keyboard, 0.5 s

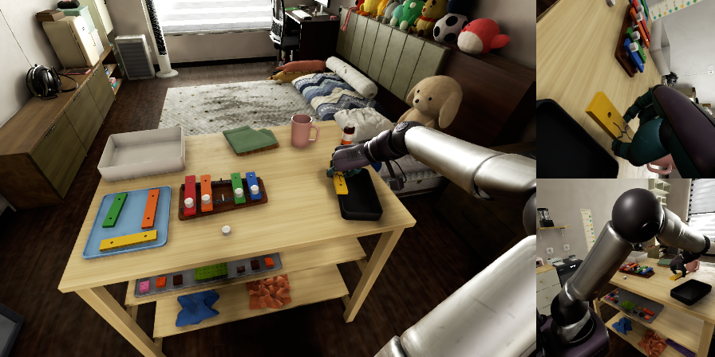R 213 518 595, 0 88 47, -100 -1 2, 15, tips 15 27 125, 15 68 125, 7 45 62, -10 43 55, -22 42 51. Camera 613, 0 67 75, 100 0 0

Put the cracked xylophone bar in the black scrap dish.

> d46 f33 w1 e1 x15
